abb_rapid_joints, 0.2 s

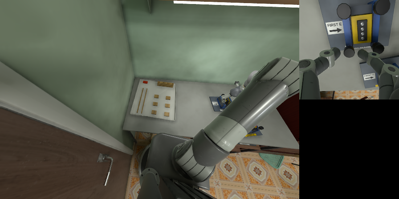R joints 32 46 -4 83 -12 59 34, 579 -366 112, 0 0 -100, 5 -100 0, 36, tips 0 -31 176, 30 125 157, 0 29 178, -30 125 157. Torso joints 829. Base. Camera 7 173 834, 52 13 -85, 24 -97 0
MoveAbsJ [32.3,45.8,-4.2,83.4,-12.2,59.4,33.8], vmax, fine, tool0;
g_MoveTo 36.2;
Set_thumb [0.0,-30.9,175.9];
Set_index [30.3,124.8,156.9];
Set_middle [0.0,28.6,177.9];
Set_ring [-30.3,125.0,156.7];
Set_torso [829.2];
Set_base [0.0,0.0,0.0];

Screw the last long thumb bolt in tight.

MoveAbsJ [36.5,46.1,1.9,82.8,-17.7,60.1,10.4], vmax, fine, tool0;
g_MoveTo 35.9;
Set_thumb [0.0,-31.4,176.1];
Set_index [30.3,126.5,155.6];
Set_middle [0.0,28.4,177.9];
Set_ring [-30.3,126.9,155.3];
